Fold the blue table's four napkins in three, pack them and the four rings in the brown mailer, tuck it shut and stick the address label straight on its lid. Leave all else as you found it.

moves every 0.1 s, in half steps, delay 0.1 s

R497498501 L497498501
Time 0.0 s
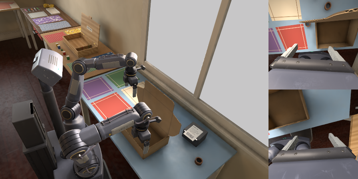C539 R515713399500600500543500410110e447661360 L500701491500600500543500410110e425661498

B500504502
B501513506
B503527511
R496498505 L496500505 B504541516
B504551521
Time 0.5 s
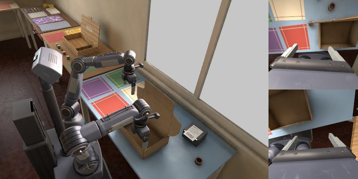C539 R513713407500600500545500411110e446661365 L497701499500600500545500411110e422661504

B504560525
B505563526
B505565527
B504563527
B504560526
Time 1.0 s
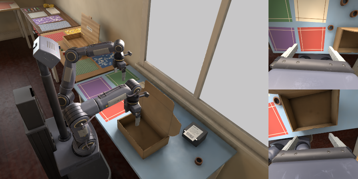C539 R502713446500600500553500415110e440661397 L478701536500600500553500415110e404661532

B504552522
B504541517
B503530512
B501515506
hold
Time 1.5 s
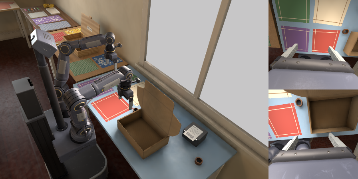C539 R492713474500600500558500419110e433661422 L462701562500600500558500419110e387661555

hold
hold
hold
hold
hold
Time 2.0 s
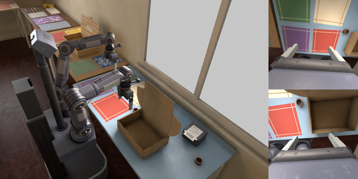C539 R492713473500600500558500419110e433661423 L462701561500600500558500419110e386661555

hold
R492504503500506500460 L492508494500506500460
R484510506500514500460 L486516488500514500460
R478514512500520500460 L480522481500520500460
R475516513500524500500 L477524477500524500500
R471518516500526500460 L475528477500526500460
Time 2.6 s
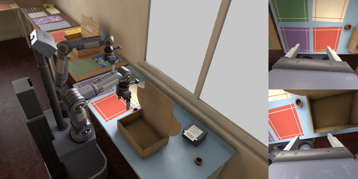C539 R490715475500600500550500413094e432661423 L459705558500600500550500413088e383660556

R469518517500530500460 L472532473500530500460
R466520518501532498467 L469536470500532500500
R464524519500534500500 L466538468500534500500
R461524521500536500500 L466538466498536499500
R461526521500538500500 L466542466498538499500
